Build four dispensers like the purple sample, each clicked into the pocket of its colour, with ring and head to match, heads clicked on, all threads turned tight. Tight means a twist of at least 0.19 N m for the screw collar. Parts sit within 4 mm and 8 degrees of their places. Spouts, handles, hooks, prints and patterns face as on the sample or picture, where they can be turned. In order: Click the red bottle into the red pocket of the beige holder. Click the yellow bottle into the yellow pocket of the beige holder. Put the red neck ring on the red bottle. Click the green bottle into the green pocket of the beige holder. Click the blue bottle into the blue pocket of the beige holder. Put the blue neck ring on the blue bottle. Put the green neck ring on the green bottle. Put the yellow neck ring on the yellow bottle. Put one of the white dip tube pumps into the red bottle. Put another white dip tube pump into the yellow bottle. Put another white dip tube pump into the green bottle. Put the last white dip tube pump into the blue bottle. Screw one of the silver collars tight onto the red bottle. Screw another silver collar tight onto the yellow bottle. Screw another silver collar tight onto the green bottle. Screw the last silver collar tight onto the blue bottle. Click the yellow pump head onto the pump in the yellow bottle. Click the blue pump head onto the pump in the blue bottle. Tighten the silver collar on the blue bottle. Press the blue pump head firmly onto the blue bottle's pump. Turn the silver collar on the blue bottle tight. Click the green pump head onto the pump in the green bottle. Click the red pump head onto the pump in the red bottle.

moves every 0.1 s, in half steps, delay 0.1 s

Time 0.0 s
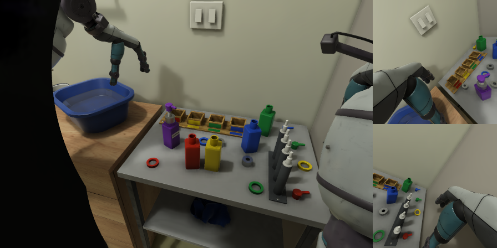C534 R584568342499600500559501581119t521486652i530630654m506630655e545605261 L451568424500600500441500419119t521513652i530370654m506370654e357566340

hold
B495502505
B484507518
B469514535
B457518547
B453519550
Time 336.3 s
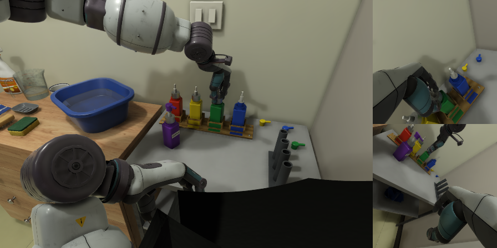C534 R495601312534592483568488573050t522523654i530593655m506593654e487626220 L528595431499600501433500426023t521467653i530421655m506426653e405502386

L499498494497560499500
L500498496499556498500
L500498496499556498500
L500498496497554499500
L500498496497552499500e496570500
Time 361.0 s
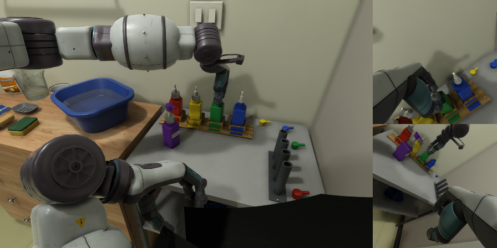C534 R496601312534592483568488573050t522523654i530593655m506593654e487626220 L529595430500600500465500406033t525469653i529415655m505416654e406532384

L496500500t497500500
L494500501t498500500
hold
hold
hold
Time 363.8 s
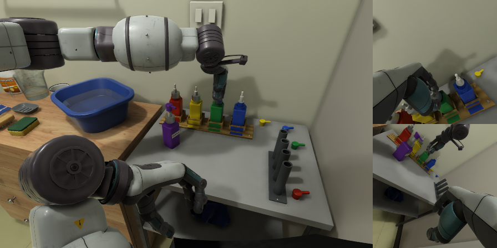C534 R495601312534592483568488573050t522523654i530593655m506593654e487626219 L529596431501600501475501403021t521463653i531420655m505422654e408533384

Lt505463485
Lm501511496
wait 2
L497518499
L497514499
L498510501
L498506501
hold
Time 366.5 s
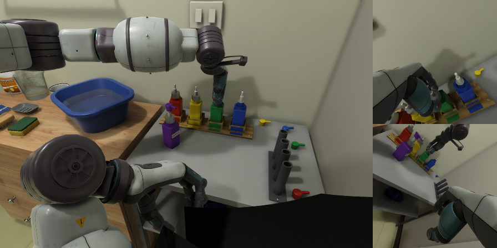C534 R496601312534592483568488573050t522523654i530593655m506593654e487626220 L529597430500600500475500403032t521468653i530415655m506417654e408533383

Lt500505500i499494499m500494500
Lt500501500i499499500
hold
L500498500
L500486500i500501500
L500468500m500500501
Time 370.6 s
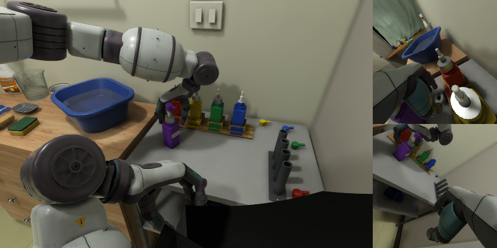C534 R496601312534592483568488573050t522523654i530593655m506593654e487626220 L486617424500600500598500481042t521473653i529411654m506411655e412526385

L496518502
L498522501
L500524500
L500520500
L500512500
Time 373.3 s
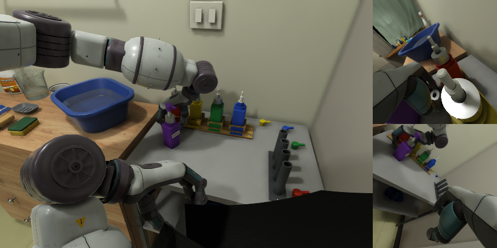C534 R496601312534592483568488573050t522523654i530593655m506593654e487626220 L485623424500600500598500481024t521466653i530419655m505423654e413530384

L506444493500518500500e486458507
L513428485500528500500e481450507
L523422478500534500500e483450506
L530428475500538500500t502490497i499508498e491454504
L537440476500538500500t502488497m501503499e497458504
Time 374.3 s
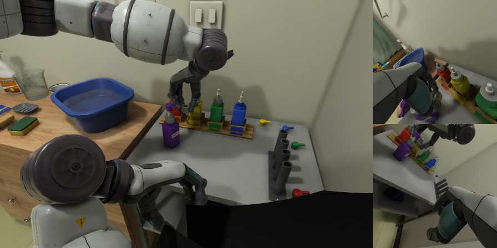C534 R496601312534592483568488573050t522523654i530593655m506593654e487626220 L499595416500600501575501434024t521466653i530419655m506423654e411511386

L554466497500538500500e520468500
L557468499500538500500e517472499
L557470504501538497500t501490498e517478499
L558474506501538497500t501488498i499508498m500503500e513480498
L557474508501540497500t502487497m500503499e513482498
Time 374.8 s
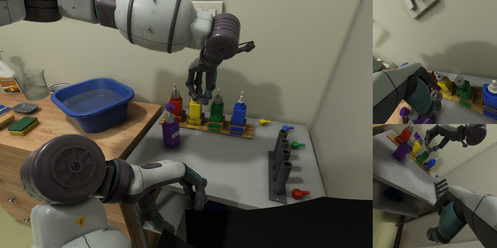C534 R496601312534592483568488573050t522523654i530593655m506593654e487626220 L513586416499600501548501413024t521466653i530419655m506423654e416503386

L560474509500540500500i499509498e513482498
L561476513500538500500e517486499
L565478516501538497500e519490498
L570476518501538497500e521490497
L571476519501538497500e525492497
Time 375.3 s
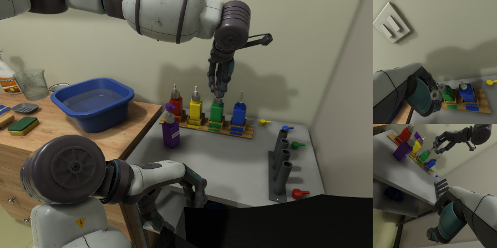C534 R496601312534592483568488573050t522523654i530593655m506593654e487626220 L529580419499600501515501401024t522465653i530419655m506423654e421499386

L573484519501536497500e530498497
L571488519501532497500e533502495
L559502516499524498500e529508495
L541512512499518498500
L520516506
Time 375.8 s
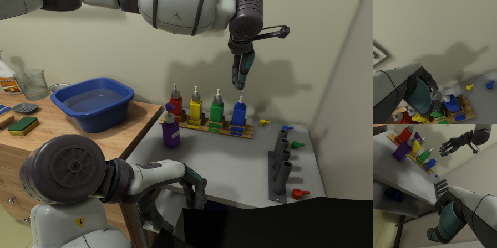C534 R496601312534592483568488573050t522523654i530593655m506593654e487626220 L547576423500600501485501401024t522465653i530419655m506423654e430499384

L505508502
L497504499501500497500t501492499i500507498m500502500
L497502499
L500502500
Lt501491498
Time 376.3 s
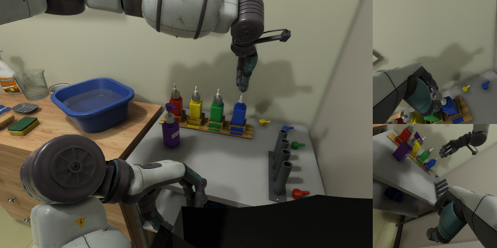C534 R495601312534592483568488573050t522523654i530593655m506593654e487626220 L549578424501600501481501402025t521466653i530419655m506423654e431500384

hold
hold
L500504504501500502500
L501510506502500504500
L502522504
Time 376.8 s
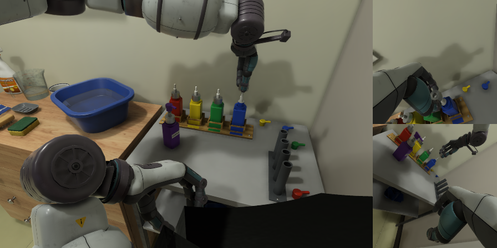C534 R496601312534592483568488573050t522523654i530593655m506593654e487626220 L549579424500600501481501402024t521466653i530419655m506423655e431501384

L501530502
L500538500
L500538500e506516499
L500540500e506516499
L501538502e506516499
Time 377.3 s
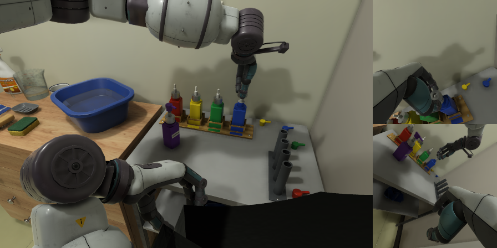C534 R496601312534592483568488573050t522523654i530593655m506593654e487626220 L550587425499600501481501402024t521466653i530419655m506423655e433505384

L500530500
L500516500
hold
hold
L500500500
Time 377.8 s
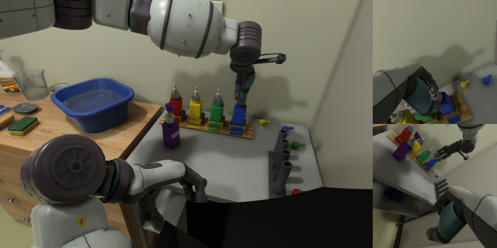C534 R496601312534592483568488573050t522523654i530593655m506593654e487626220 L550593425499600502481501402024t521466653i530419655m506423655e434508384

hold
L500502500
L500504500
L500508500
L500500500
Lm500502499
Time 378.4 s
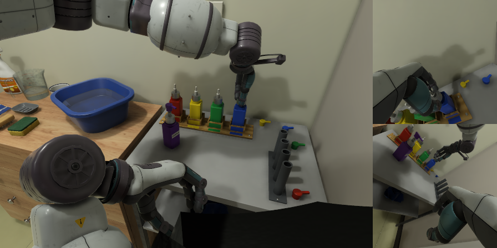C534 R495601312534592483568488573050t522523654i530593655m506593654e487626220 L550593425499600502481502402024t521466653i530419655m506423654e434508384

hold
hold
hold
hold
L500500500500532500500
L500500500500566500500t501490498i500508498e443496510
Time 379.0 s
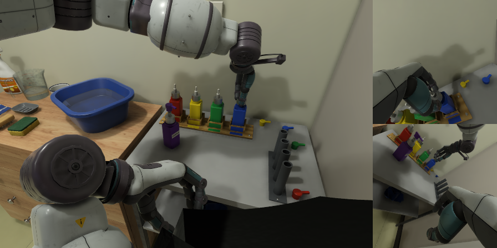C534 R496601312534592483568488573050t522523654i530593655m506593654e487626220 L550593425499600502479501402024t521466653i530419655m505423654e434508384

L496500502500580500500t501488497m501503499
L497500499499582498500t501486496i500510497e452484507
L499500498499576498500t501485496i499511497m500504498
L500500500499568498500t501484496
L500502500499560498500e481510502
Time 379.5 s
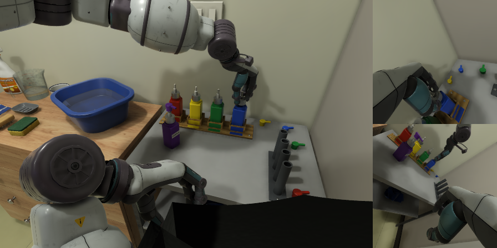C534 R496601312534592483568488573050t522523654i530593655m506593654e487626220 L549593425499600502419501441023t521465653i530419655m505423654e420506386

L500500500499558498500t502485496
L500500500499556498500
L500500500500556500500
L500500500500556500500e505570496
L500500500500560500500e516588492
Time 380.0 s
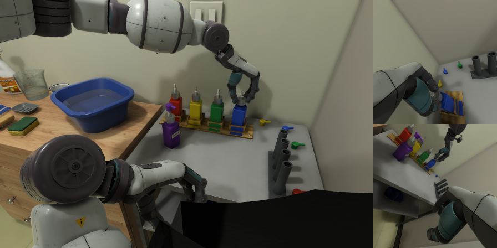C534 R496601312534592483568488573050t522523654i530593655m506593654e487626220 L549593425500600502401501488024t521465653i530419655m505423654e419516386

L500500500499564498500
L499500498499548498500
L501500497500524500500
hold
Lt502490498i500509498m501503499
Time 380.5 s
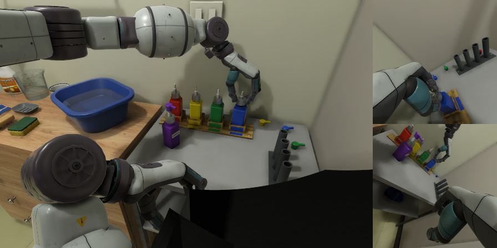C534 R496601312534592483568488573050t522523654i530593655m506593654e487626220 L550593424502600501402502521023t521465653i530419655m505423654e424526384

Lt502489498i500508498
L500500500t501495499i500504499m500501500
L500500500501498502500t500499500i499500500m499500500
L499500498501494502500t500500499i500499500
L499500498500488500500t500501500i500499500m500499500
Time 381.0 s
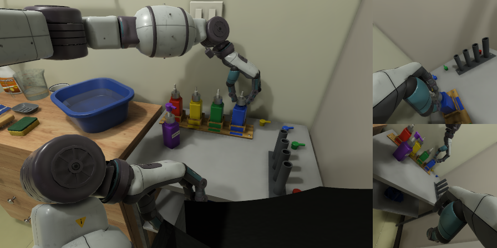C534 R496601312534592483568488573050t522523654i530593655m506593654e487626220 L550593424501600501402501520026t520467653i529419655m505423654e424526384

L500500500500472500500i500499500m500499500e478470506
L500500500500454500500t501501500i500498500m501498500
L499496503500442500500t501503500i500497500m500496500e473440508
L499500498500440500500
L500498500500442500500t500501500
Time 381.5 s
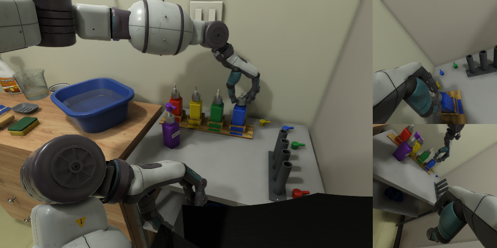C534 R496601312534592483568488573050t522523654i530593655m506593654e487626220 L549593425500600501401500485031t521469653i530416655m505419654e419518385

L500502500500442500500t500499500m500497500e492484502
L499502503500442500500
L498502501500438500500m501498500
L501496502500432500500
L501498502500428500500
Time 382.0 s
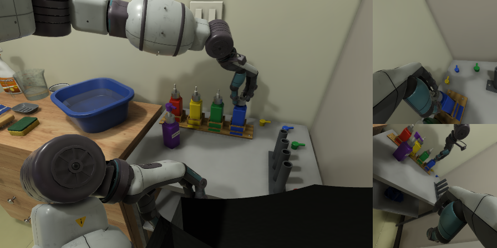C534 R495601312534592483568488573050t522523654i530593655m506593654e487626220 L549593425500600500423500436033t521469653i530415655m505416655e418512386

L501500502501418502500e548498495
L501502502501406502500
L501502502501396502500e591504486
L500504500499390503500
L500498500499388503500e614514470
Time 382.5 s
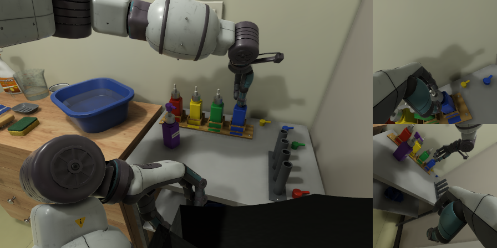C534 R495601312534592483568488573050t522523654i530593655m506593654e487626220 L549594426501600500493500400033t521469653i530415655m506415655e432513384

L498500501499388503500
L498500501499386503500e623526455
L496506497497386504500
L497502499498394505500t501499500
L496504500498408505500
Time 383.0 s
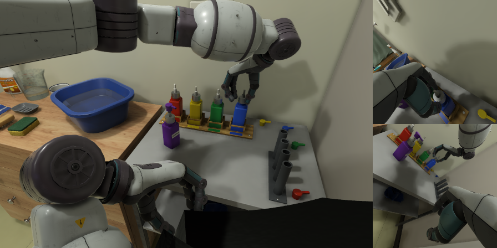C534 R496601312534592483568488573050t522523654i530593655m506593654e487626220 L548593426502600500585498447035t520470653i530415655m506415655e465521372

L496504497497434504500e581512451
L496504497499468503500t503498500
Lt501499500
hold
Lt499500500
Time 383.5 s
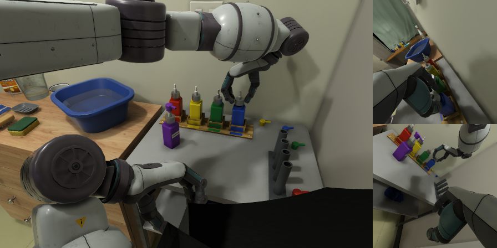C534 R496601312534592483568488573050t522523654i530593655m506593654e487626220 L548593426501600500597500474033t522469653i530415655m506415655e475522366

hold
hold
L502502499
hold
hold
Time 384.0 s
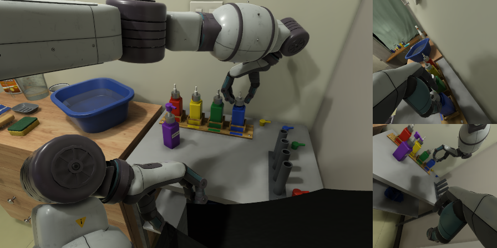C534 R496601312534592483568488573050t522523654i530593655m506593654e487626220 L548593426500600500597500474033t521469653i530415655m506415655e476522366

hold
L499500494t500497500i500505500m500504500
L498500490t500495500i500506500m500505500
L498500492500506500500i500506500m500505500
L499498498500518500500t500499500i500506500m500505500
L500498500500548500500t500497499i500503499m500501499
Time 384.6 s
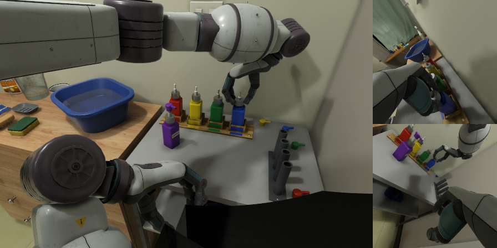C534 R496601312534592483568488573050t522523654i530593655m506593654e487626220 L548593424500600500596500471027t522467654i530420655m506419655e474523367

L503500501499578498500t500490498i500506498m500502499
L500500500499598498500t501483496i500509497m500503498e398468555
L500498500499608498500t501483495i500510497m500504498
L500496500501612497500t500483495i500511497m500506498e385464548
L502498499501612497500
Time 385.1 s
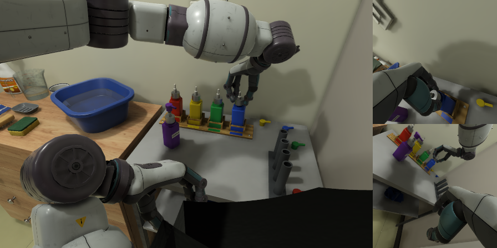C534 R496601312534592483568488573050t522523654i530593655m506593654e487626220 L549594425500600500549500413024t522465653i530421655m506420654e454517377

L502496499499612498500t500484496i499512497e387476532
L501500497499612498500
L502498499498608496500e400490519
L500498500498604496500e417486513
L500498500498590496500e442482508
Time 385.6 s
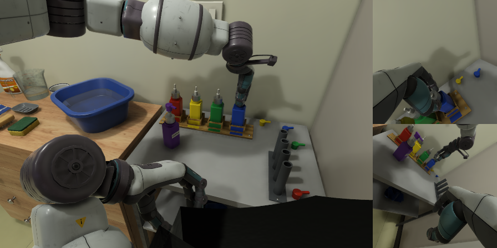C534 R495601312534592483568488573050t522523654i530593655m506593654e487626220 L549594424498600500447499415023t522465653i530422655m505421654e424511385

L500498500498576496500
L500498500497568499500
L499498503497564499500
L501498502496560497500e491520500
L499498503498558496500
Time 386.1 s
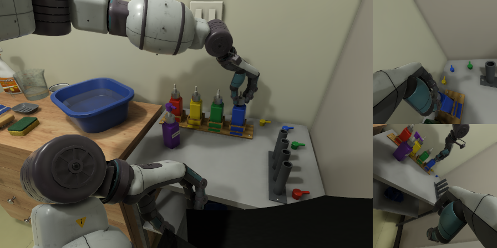C534 R496601312534592483568488573050t522523654i530593655m506593654e487626220 L549594424499600500408499462023t522465653i530422655m505421654e418512386

L499498503499560498500
L501498502498562501500e518576491
L502498504498566501500e537598485
L499502503498558501500
L498502501500534500500
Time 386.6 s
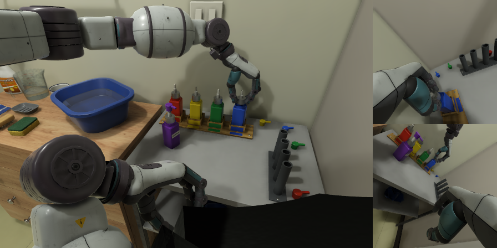C534 R496601312534592483568488573050t522523654i530593655m506593654e487626220 L549594424500600500401500515023t522465653i530422655m505421654e423530384

L500500500500512500500
hold
hold
Lt499490497i500507498m501503499
L501502502499498503500t500498500i500501500m500501500
L501502502499492503500t500501500i500499500m500499500
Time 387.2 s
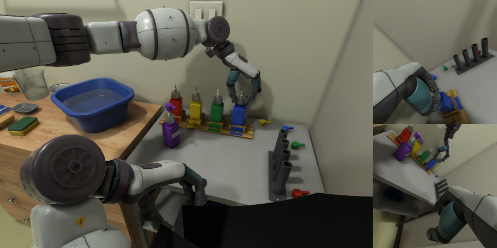C534 R496601312534592483568488573050t522523654i530593655m506593654e487626220 L549594424500600500402500520023t522465653i530422655m505421654e425530383

L500500500500484500500
L498502501500464500500t500500499i500499500m500499500
L498500501500446500500t500501500i500499500m500499500
L500496500500436500500t500504500i500496500m500495500
L500496500502434499500i500495500e471482505
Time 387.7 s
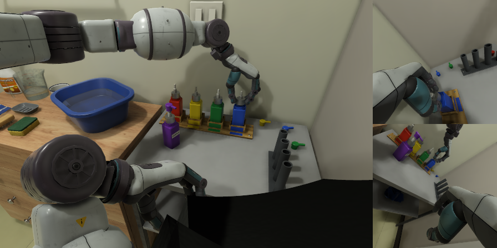C534 R496601312534592483568488573050t522523654i530593655m506593654e487626220 L549594424499600499400499496028t522468653i530420655m505419654e420528384

L502500499502434499500t500502500i500497500m500497500
L500502500499434498500t500499500i500498500
L501498502500432500500i500499500
L501500502500428500500
L502498499502424499500
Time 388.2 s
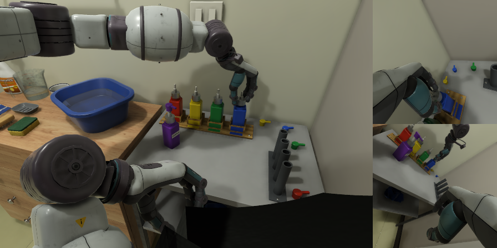C534 R496601312534592483568488573050t522523654i530593655m506593654e487626220 L549594425500600499419499441034t522470653i530415655m505415654e417524385

L500500500501412502500i500500499e548500495
L501500502501402502500
L501500502501394502500e595504486
L500504500499390503500
L500500500500388504500e619510470
